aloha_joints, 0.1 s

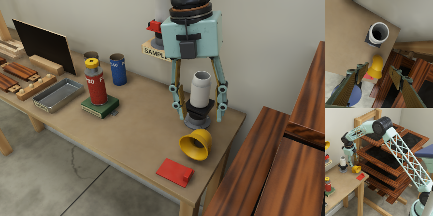R joints 0 48 84 -16 51 -5, 909 -78 970, -4 -21 -98, 26 -94 20, 84. Torso joints 156. Camera 432 -264 1409, 64 41 -65, 54 -84 0
[0.007, 0.843, 1.465, -0.279, 0.894, -0.086, 0.47, 0.156]

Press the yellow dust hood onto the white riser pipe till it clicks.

[0.079, 0.835, 1.476, -0.075, 0.845, -0.132, 0.47, 0.156]
